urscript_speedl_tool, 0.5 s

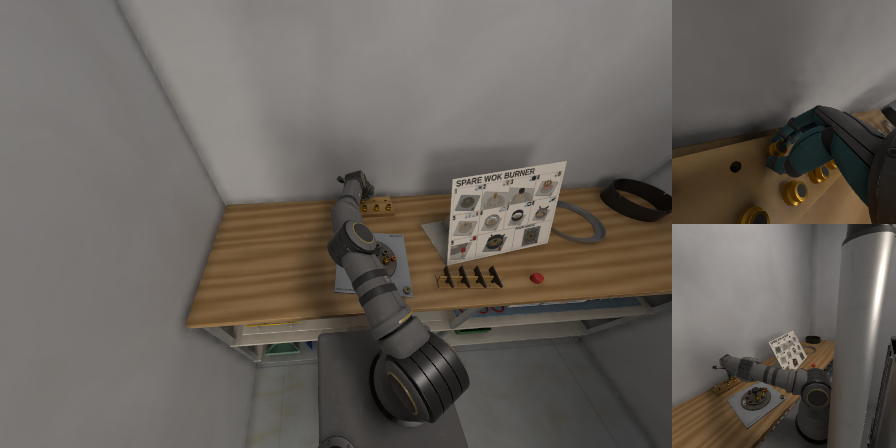R 116 660 697, -12 98 15, 76 -1 65, 17, tips 12 22 104, 20 51 106, 5 52 105. Base. Camera 693, 0 76 65, 100 0 0

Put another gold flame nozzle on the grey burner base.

speedl(in_tool([-0.011, -0.033, -0.121, 0.12, 0.01, -0.53]), a=5)
rq_move(251)
set_thumb([-0.001, -0.001, 0.000])
set_index([-0.001, 0.000, 0.001])
set_middle([0.001, -0.001, 0.001])
set_base([0.000, 0.000, 0.000])
